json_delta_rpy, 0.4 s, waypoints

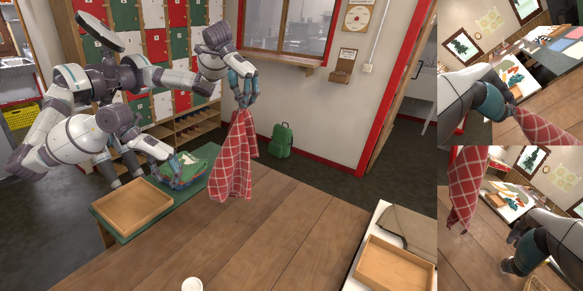R 870 -249 393, 13 4 -99, 93 34 13, 38, tips 22 29 153, 30 87 155, 5 87 154. L 966 34 604, 17 -1 -98, -98 5 -17, 0, tips 21 -48 153, 29 -65 155, 6 -60 154. Base. Camera 1417 -634 902, -56 66 -51, 76 65 2

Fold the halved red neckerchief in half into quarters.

{"right": {"position": {"x": -1.5, "y": -1.9, "z": 1.2}, "rotation": {"roll": 0.1, "pitch": -0.1, "yaw": 0.0}, "thumb": {"thumb_x": 0.1, "thumb_y": 0.1, "thumb_z": 0.0}, "index": {"index_x": -0.1, "index_y": 0.3, "index_z": 0.1}, "middle": {"middle_x": 0.0, "middle_y": 0.1, "middle_z": 0.0}}, "left": {"position": {"x": -2.0, "y": -2.4, "z": 1.8}, "rotation": {"roll": 0.1, "pitch": -0.1, "yaw": 0.0}, "thumb": {"thumb_x": 1.8, "thumb_y": -14.9, "thumb_z": -5.1}, "index": {"index_x": 0.1, "index_y": 12.2, "index_z": -4.3}, "middle": {"middle_x": 0.4, "middle_y": 4.0, "middle_z": -2.0}}, "base": {"forward": 38.8, "left": 28.5, "turn_left": 0.0}}
